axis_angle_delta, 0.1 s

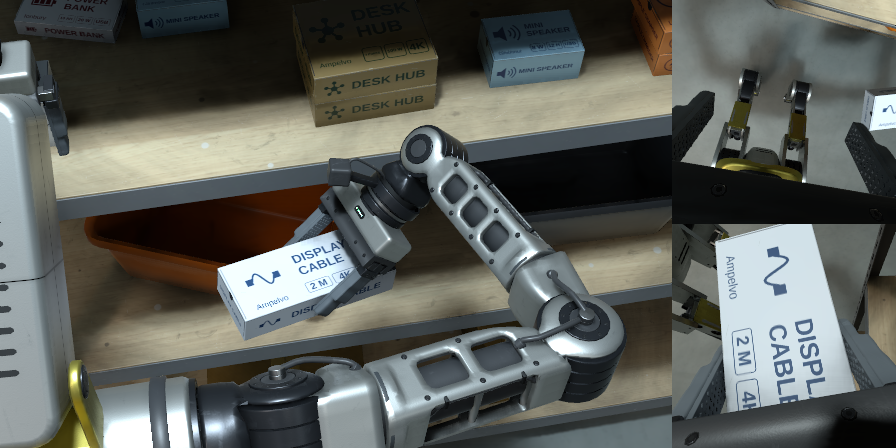R 335 -285 383, -24 74 -63, 96 29 -2, 82. L 374 14 638, 0 0 -100, 0 -100 0, 110. Camera -384 -195 1495, 58 -10 -81, -17 -99 0

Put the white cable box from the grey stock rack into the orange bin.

right position: 0.0 -0.1 -2.0; gripper: 8.0
left position: 0.0 0.0 -1.9
